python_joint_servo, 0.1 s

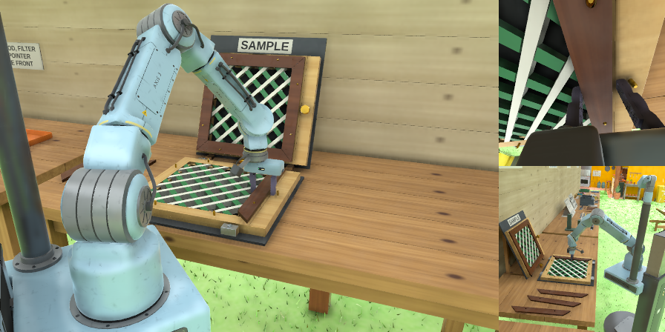R joints -56 50 -34 103 29 46 -54, 494 282 45, 0 0 -100, 65 -76 0, 47. Torso joints 517. Base. Camera -24 -606 524, 45 81 -37, 87 -49 0
arm.servo_j([-0.982, 0.868, -0.595, 1.803, 0.512, 0.811, -0.947])
arm.gripper.move(0.047)
torso.move(0.517)
base.move(0.000, 0.000, 0.000)

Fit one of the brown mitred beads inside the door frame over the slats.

arm.gripper.move(0.054)
